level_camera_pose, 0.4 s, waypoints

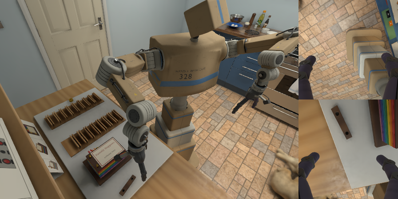R -28 659 320, 0 100 1, -46 -1 89, 110, tips 0 -64 147, 0 63 147. L 562 621 636, -2 100 2, -94 -1 -34, 126, tips 0 72 146, 0 -71 147. Base. Camera 786, 2 67 74, 100 -4 0
R493665330500600501454499589110t500500500i500500500 L640655409498600502406499466126t500500500i500500500 B500500500

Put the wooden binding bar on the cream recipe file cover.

R484675321499600500523500597109t500499500i500501500 L641655409
